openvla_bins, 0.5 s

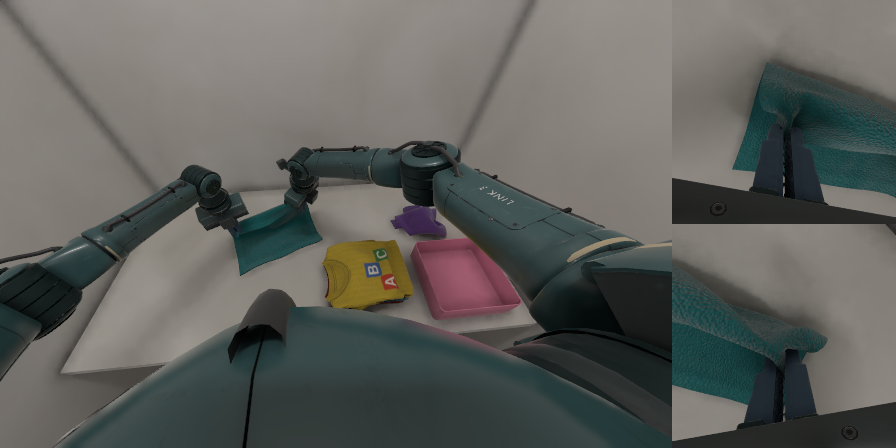R -113 -55 728, -17 44 88, 50 -74 46, 4. L -296 16 665, -2 52 86, 87 -41 27, 4. Base. Head -14 50. Camera 1401, 0 -64 -77

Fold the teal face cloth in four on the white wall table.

137 147 137 119 127 116 4 140 153 133 117 127 125 2 128 128 128 128 128
